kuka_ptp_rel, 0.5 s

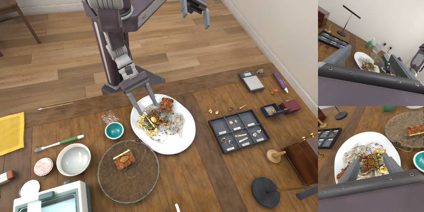R joints 55 61 139 153 71 -7, 374 -448 82, 74 -32 -59, -43 -90 -5, 66. L joints -2 48 147 120 94 10, 384 -51 271, 47 -88 -7, -80 -45 39, 110. Torso joints 669. Camera 538 -773 732, -17 47 -86, 88 47 9

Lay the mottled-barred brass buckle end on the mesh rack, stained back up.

R: PTP_REL {A1 -0.17, A2 1.37, A3 -0.38, A4 -0.09, A5 1.02, A6 -0.32}
R: GRIP(26.0)
